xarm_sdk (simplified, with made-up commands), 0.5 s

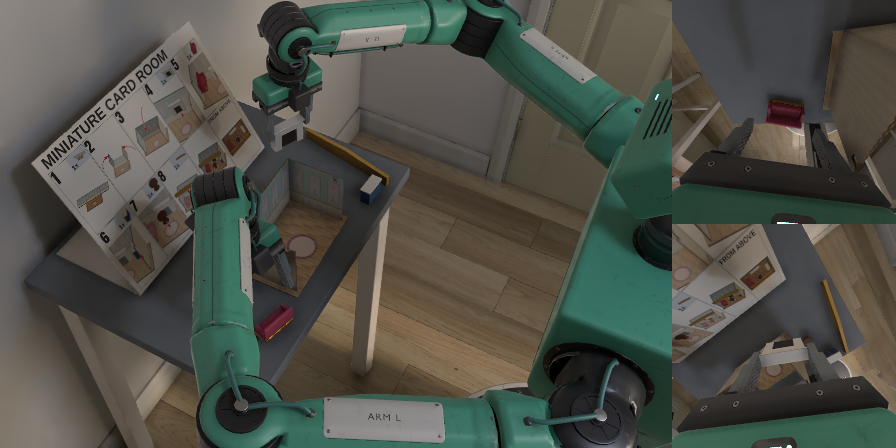R 677 -123 181, 7 -4 -100, -45 -89 0, 65. L 571 151 74, -36 11 -93, -28 -96 0, 87. Base. Camera 184 718 1103, 27 -57 -78, -90 -44 2
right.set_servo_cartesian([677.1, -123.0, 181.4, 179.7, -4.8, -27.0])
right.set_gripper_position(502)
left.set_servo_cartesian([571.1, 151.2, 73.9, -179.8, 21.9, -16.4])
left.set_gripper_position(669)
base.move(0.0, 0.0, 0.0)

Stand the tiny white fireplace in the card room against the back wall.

right.set_servo_cartesian([644.3, -22.0, 150.4, 180.1, -4.9, -1.8])
right.set_gripper_position(426)
left.set_servo_cartesian([571.1, 151.6, 73.9, -179.8, 21.9, -16.4])
